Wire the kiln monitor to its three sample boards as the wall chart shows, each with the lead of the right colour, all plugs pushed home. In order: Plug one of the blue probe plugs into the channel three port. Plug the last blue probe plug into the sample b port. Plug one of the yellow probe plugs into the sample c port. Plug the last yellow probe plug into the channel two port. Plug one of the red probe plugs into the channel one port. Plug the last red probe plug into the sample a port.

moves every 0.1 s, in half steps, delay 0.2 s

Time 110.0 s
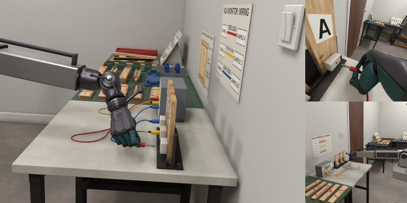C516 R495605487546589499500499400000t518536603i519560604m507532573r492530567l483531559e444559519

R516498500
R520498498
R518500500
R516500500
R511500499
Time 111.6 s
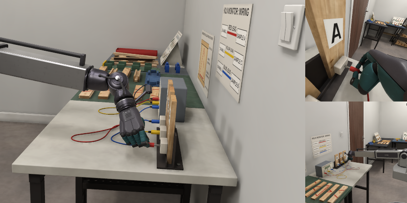C516 R502605487546589500501500400000t517536604i519559604m507533572r492529566l483531558e451559519

R508500499t502514491i503486491r499500498
R510500501t503516490i504485490
R510500501t503518488i504483489
R511500499t503520486i504482487r500500498
R514500499
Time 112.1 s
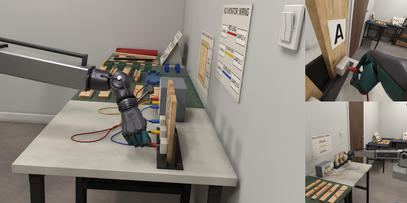C516 R504605487546589500501500400000t517536604i519558603m507533570r492529565l483531557e452559519

R516502500t504520485i504483488
R518502500
R521502500
R521502500
R518502500
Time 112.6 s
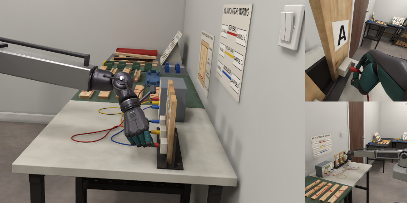C516 R506605487547588500501500400000t516536604i519557603m507533570r492529564l483531557e454559519

R517502501
R516502500
R516502500500498500500t504519486i504482487
hold
hold
R506502500
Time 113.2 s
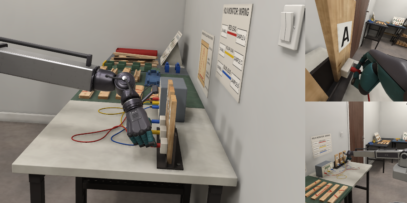C516 R507605487547588500501499400000t515537604i519557603m507533570r492529564l483531557e456559519

R500502500
R496502499
R494502500
R494502500t503518487i503484488l500499500
Rt503518486i503483488
Rt503519485i504482487
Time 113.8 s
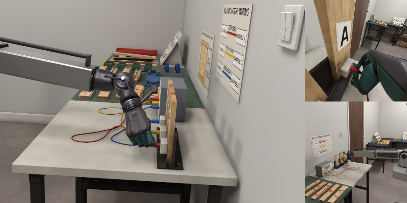C516 R507605487547588500502499400000t516537605i519557603m507533570r492529564l483531557e455559519

hold
R498500499l501501501
hold
R498500499
hold
hold
R498500499
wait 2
Rt502519487i504483488
Rt501510494i502491495r500500499
R496500499t500499500i500501500r500500499l500500499
Rr499500500l499500500
